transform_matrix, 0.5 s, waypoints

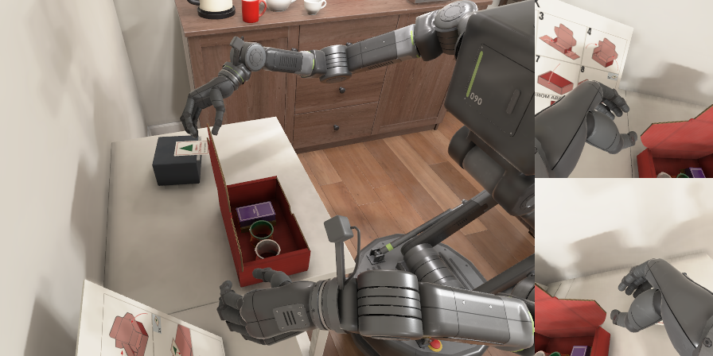R 688 -194 952, 20 79 -58, 97 -26 -2, 34, tips 15 22 124, 21 70 126, 4 71 125, -12 72 122, -27 74 109. L 687 222 951, 20 -79 -58, -97 -26 2, 34, tips 15 -22 125, 21 -72 126, 4 -72 126, -12 -72 122, -27 -74 109. Base. Camera 736 518 1444, -20 -71 -68, -96 27 0
right matrix: 0.161 0.966 0.201 0.688 0.552 -0.257 0.793 -0.194 0.818 -0.016 -0.575 0.952; gripper: 0.034; thumb: 0.015 0.022 0.124; index: 0.021 0.070 0.126; middle: 0.004 0.071 0.125; ring: -0.012 0.072 0.122; little: -0.027 0.074 0.109
left matrix: 0.164 -0.966 0.200 0.687 -0.555 -0.258 -0.791 0.222 0.816 0.018 -0.578 0.951; gripper: 0.034; thumb: 0.015 -0.022 0.125; index: 0.021 -0.072 0.126; middle: 0.004 -0.072 0.126; ring: -0.012 -0.072 0.122; little: -0.027 -0.074 0.109
base: 0.000 0.000 0.000

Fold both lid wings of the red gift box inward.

right matrix: 0.161 0.966 0.204 0.687 0.555 -0.259 0.791 -0.193 0.816 -0.014 -0.577 0.952; thumb: 0.015 0.022 0.125; index: 0.021 0.071 0.125
left matrix: 0.163 -0.966 0.202 0.686 -0.557 -0.260 -0.789 0.222 0.814 0.016 -0.580 0.951; gripper: 0.035
